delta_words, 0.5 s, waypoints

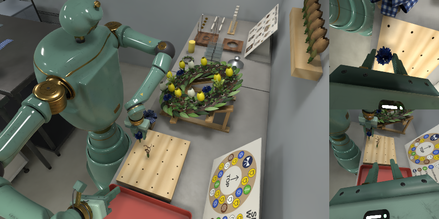R -183 717 285, 40 57 72, 90 -39 -20, 34. L -137 909 640, 0 100 0, 94 0 -34, 46. Base. Camera 971, -1 75 67, 100 1 0

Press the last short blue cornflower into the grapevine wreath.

R right 0 L left 1 up 56 near 1 tipaway 0 close 4
